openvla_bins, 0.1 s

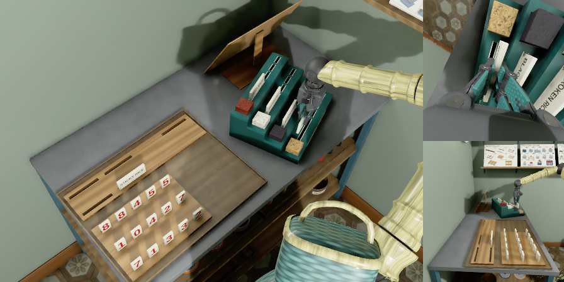R 341 -90 1607, -1 60 80, -87 -39 28, 8. Base. Camera 1337, 0 -60 -80

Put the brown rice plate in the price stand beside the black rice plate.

130 131 133 128 128 128 0 128 128 128
